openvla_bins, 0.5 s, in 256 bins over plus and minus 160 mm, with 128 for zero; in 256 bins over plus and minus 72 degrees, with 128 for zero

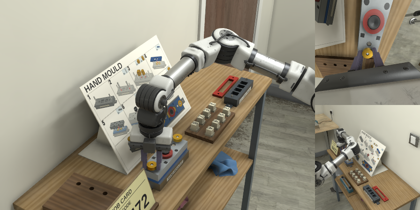R -16 170 1231, 0 84 55, 99 7 -12, 28. Camera 894, -1 -84 -55

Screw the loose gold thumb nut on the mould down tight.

128 128 128 128 73 92 98
